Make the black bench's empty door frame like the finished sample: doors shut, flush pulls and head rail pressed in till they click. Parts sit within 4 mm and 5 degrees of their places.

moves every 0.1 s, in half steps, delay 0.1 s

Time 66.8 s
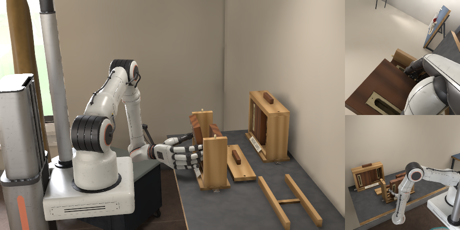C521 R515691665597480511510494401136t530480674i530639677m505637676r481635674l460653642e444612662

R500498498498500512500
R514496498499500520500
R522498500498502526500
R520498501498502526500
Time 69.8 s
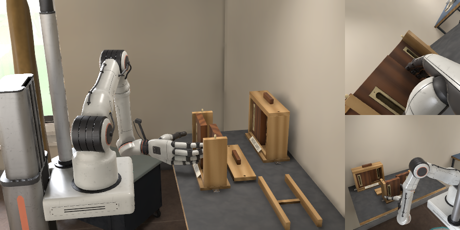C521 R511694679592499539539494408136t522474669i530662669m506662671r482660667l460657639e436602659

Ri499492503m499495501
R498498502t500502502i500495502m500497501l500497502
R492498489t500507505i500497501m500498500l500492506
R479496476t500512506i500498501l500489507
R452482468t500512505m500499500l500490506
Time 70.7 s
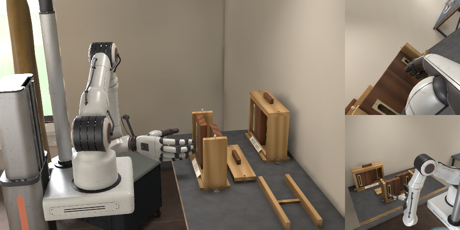C521 R499685674591499541540497409136t522494677i530660670m506661671r482660667l460641649e427594655

R488410498540502502500t500496500l501494503
R483406495558504503500t500498500l501493503
R483410495574508506500t500502500l500493503
R488418496584514509500l500492503
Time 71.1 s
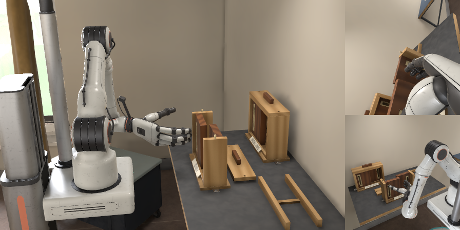C521 R496665673593488536538530412136t522491677i530660670m506661671r482660667l461634652e424576640

R494424497589518510500l500491502
R504434501588522508500l500488501
R511440506589526510500t500501500l500487500
R519448507588530510500t500506500l500488500
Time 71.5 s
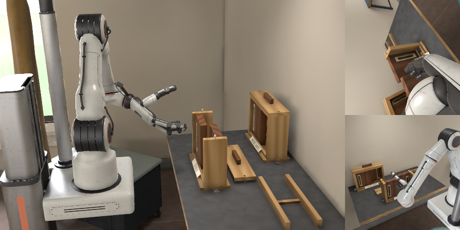C521 R496649672597479510523582447136t522493677i530660670m506661671r482660667l461620655e424563620

R525452506586534510500t500511500l500487500
R535458508582538509500t500511500l500487500
R541462509582540509500t500511500l500495500
R547468508580544509500t500511500l500496500
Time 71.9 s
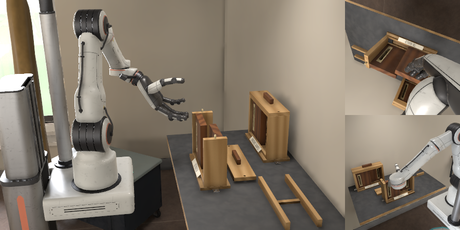C521 R502640672596492472510599505134t522506677i530660670m506661671r482660667l461603655e427558607

R552474506578546508500t500512500l500497500
R560482508578550506500t499514500
R564490506576554506500t500515500
R570500505574556508500t500516500
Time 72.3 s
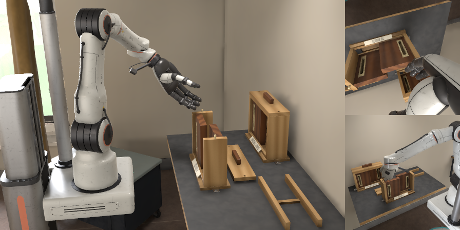C521 R512637672578524442517581556117t521522677i530660670m506661671r482660667l461600655e430556602

R574510504570558507500
R579522503568560507500t500504500i500499501m500499501l499521500
R581534499565562509500t500505499i500496502m500497501r500499500l499552488
R582550497564564508500t500501500i500497502r500497502l499520498
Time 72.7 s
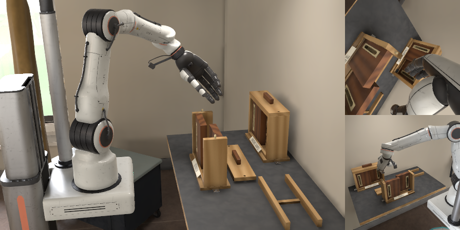C521 R527642674545561435545547576104t522534677i530660671m506660672r482660667l460615656e436557603

R582562495561568510500t500501500i500493504m500493504r500492505l502482502
R578578492559568512500i500489506m500489506r500488505l501495502
R575590490555568511500i500487505m500489505r500487503l501512497
R569600489549566512500i500487503m500489502r500489501l500511498
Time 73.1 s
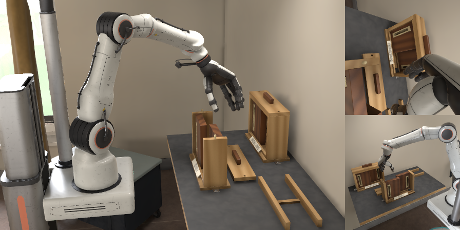C521 R543658675508590456579521557092t522536677i530650676m506650677r482649672l460627654e446560606

R560608489544562513500i500491501m500489501r500489500l501495502
R549614488537556512500i500490500m500488500r500488500l501487503
R534612487527546508500t500499500i500489500m500488500r500488500l500485502
R522600487519534507500t500498500i500490500m500488500r500487500l500486501
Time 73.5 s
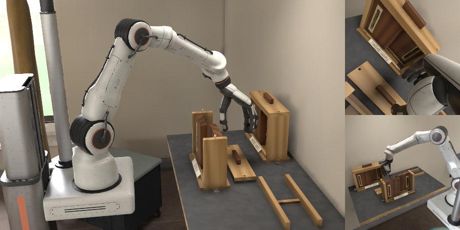C521 R554681675484598487596519522076t522536677i529633678m506635678r482633672l461623655e460567611

R512582490514522504500i500490500m500488500r500488500l500488500
R503556492506510501500t500498500i500490500m500488500r500488500l500488500
R497536493502504498500t500494500i500490500m500488500r500488500l500489500
R496518497i500489500m500488500r500488500l500495500
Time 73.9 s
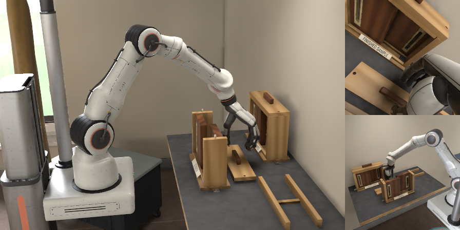C521 R557697674478598498597522510064t522534677i529620678m506619678r482616672l461605655e468573614

Ri500489500m500488500r500488500l500496500
Rt500497500i500488500m500488500r500488500l500498500
Ri500487500m500488500r500495500
Rt500503500i500498500m500500499r500499500l500503500
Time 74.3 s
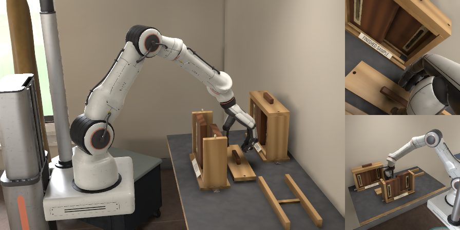C521 R557698674479598498597521509054t521528677i529604678m506602678r482600673l461600655e468573614

Rt500513498i500497499m500500499r500498500l500501500
Rt500504500i500496500m500497500r500496500l500499500
Rt500503501m500496501r500497500
Rt500501501m500496500
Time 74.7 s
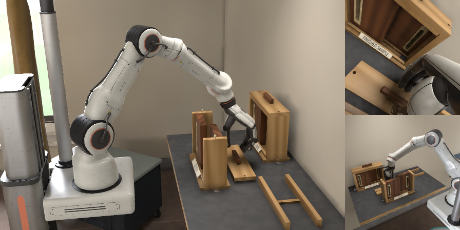C521 R557698674479598498597521510042t522536676i529599678m506600677r482598673l461601655e468573614

Rt500507499i500496499m500499500
R501508496t500501500i500499500m500499500
R505526493498498500500
R506538491
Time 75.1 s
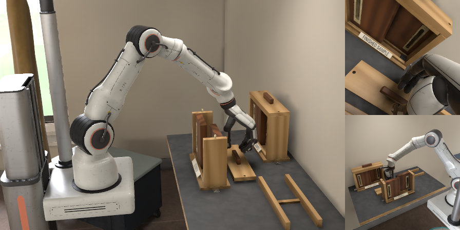C521 R557700674479598498597521510037t521538677i529595678m506597678r482597673l461600655e469573614

R501538494
R498530498
R498522500
R498512500
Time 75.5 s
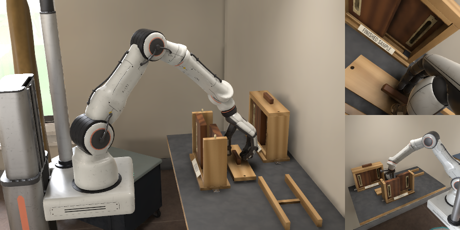C521 R558708673479598497597521510038t521537677i529596678m506596678r482597673l461600655e472577616

R498504498
hold
hold
Rt500506500i500493500m500494500r500495500l500494500
Rt500512500i500487500m500489500r500489500l500489500
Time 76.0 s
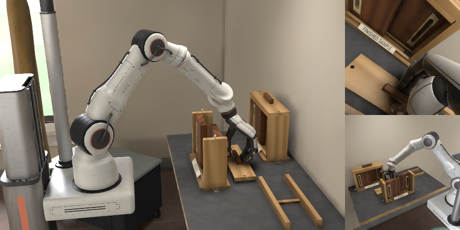C521 R558709673480598497597521510038t521537677i529596678m506596678r482597673l461600655e473577617

Rt500513500i500486500m500488500r500488500l500488500
Rt500511500i500493500m500489500r500489500l500494500
Rt500501498i500498498m500502499r500495500l500496500
Rt501507496i500495497m500502498
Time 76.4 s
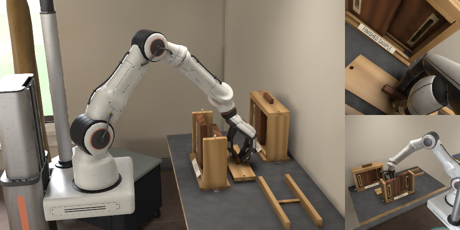C521 R558709673480598497597521510016t521548678i530585680m506584679r482584673l461587655e473577617

Rt502514494i500492496m500500497r500498499
Rt501515495m500498499
Rt501515496i500491498m500497500l500498500
Rt501514496
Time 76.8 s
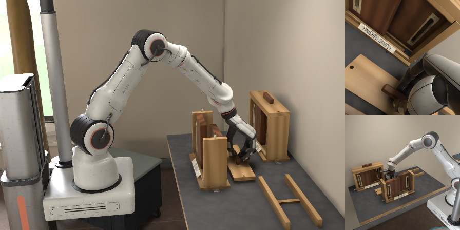C521 R558709673480598497597521510015t522549675i530584678m506585676r482583673l461585655e473577617

hold
hold
R498494498
R498490498
R498480498t501516496i499490497m500497499
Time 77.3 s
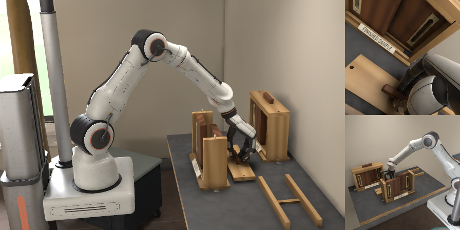C521 R558709673480598497597520510014t522548676i530584678m506585677r482583673l460583655e472577617

R498468498m500496499r501497499l500499500
R500448500
R502426500t500514496i499488496m500496498
R502406498
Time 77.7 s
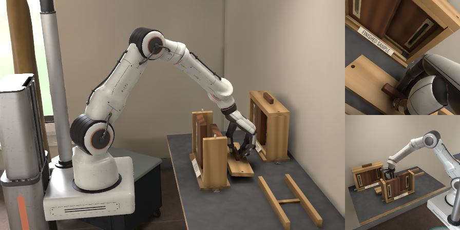C521 R558705673480598497597521510013t522550676i530585679m506584678r482583673l460583655e470575615

R500390498
R498374498500500500500
R494368497
R485368495501498496500
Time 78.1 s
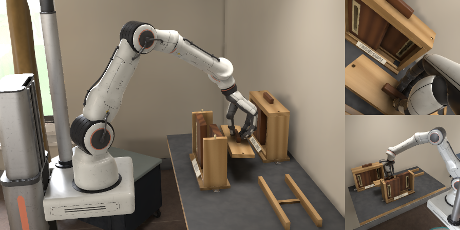C521 R558681673480598497598520510013t522550676i530585679m505584677r483582673l460582655e463568610

R471372491503498492500
R450388482504498490500
R433410473504498490500
R418444469502496490500
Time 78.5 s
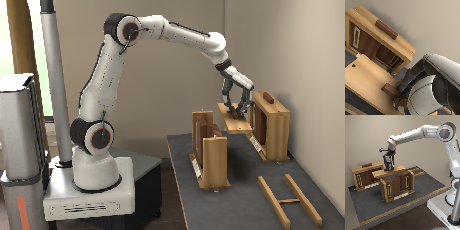C521 R554657672485599499598515511013t522550676i530585679m505584677r483582673l460582655e450560601

R410474465499494492500
R416500466499494496500
R428512470498494498500
R449514478498496500500
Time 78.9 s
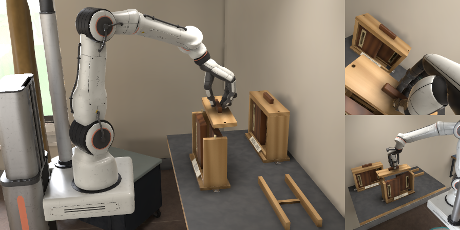C521 R535647665494600500599506515013t522550676i530585679m505584677r483582673l460582655e432554588

R470506487m501495498r500498499
R485502492
hold
hold
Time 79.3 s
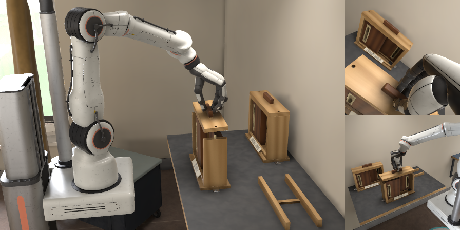C521 R527650662495600499599505516013t522550676i530585679m506584677r483582672l460582655e427553583

hold
R500502498500498502500
R499506496499498504500
R499510496499500506500
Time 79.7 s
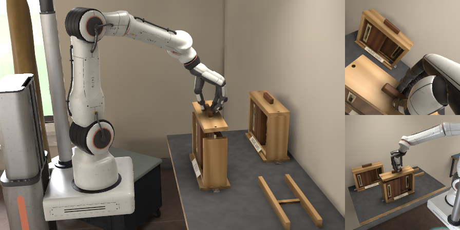C521 R527650662494600499598506517013t522550676i530585679m506584677r483582672l460582655e427554584

R501510496499500506500
R501508496t499514496
R499506496
R498506498
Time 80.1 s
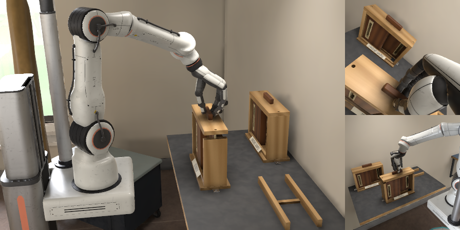C521 R527653661490599498598510517013t522549676i530585679m506584677r483582672l460582655e429554585

R498508498
R498506498
hold
hold
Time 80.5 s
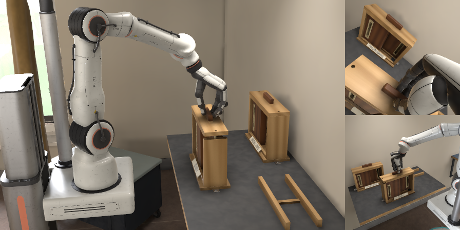C521 R527654661490599498598510517013t522549676i530584678m506583677r483582672l460582655e429554586

R498498498
R498492498500502500500
R498492498
R498492498500502498500
R498496498
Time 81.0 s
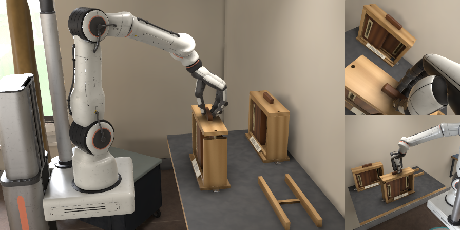C521 R527654661490599498598510516013t522549676i530584678m506583677r483582672l460582655e429554585

R498500498500502500500
R498504498
R498508498
hold
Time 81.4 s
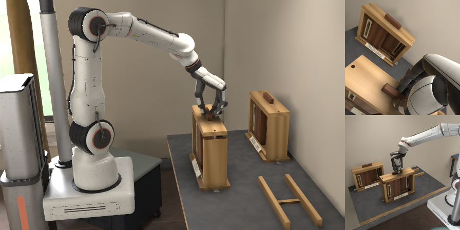C521 R527654661490600498598510515013t522549676i530584679m506583677r483582672l460582655e429554586

hold
hold
R498504498t500524491i499485494m500493496
R500512498t502532487i499481493m500490495r500497499
